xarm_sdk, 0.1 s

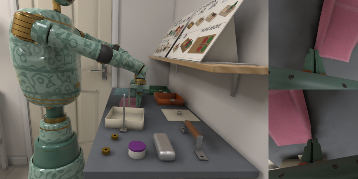R 501 17 31, -4 -26 -96, 100 7 -6, 2. L 486 243 27, -5 -1 -100, -100 -7 5, 2. Base. Camera 511 -920 335, -4 97 -22, 100 5 4
right.set_servo_cartesian([501.0, 16.9, 30.5, -176.6, 14.9, 95.1])
right.set_gripper_position(17)
left.set_servo_cartesian([486.4, 243.3, 27.3, 177.0, -0.2, -86.0])
left.set_gripper_position(15)
base.move(0.0, 0.0, 0.0)

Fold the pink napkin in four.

right.set_servo_cartesian([501.0, 17.1, 30.2, -176.7, 14.9, 95.1])
right.set_gripper_position(41)
left.set_servo_cartesian([486.3, 243.6, 27.2, 177.0, -0.2, -86.0])
left.set_gripper_position(0)
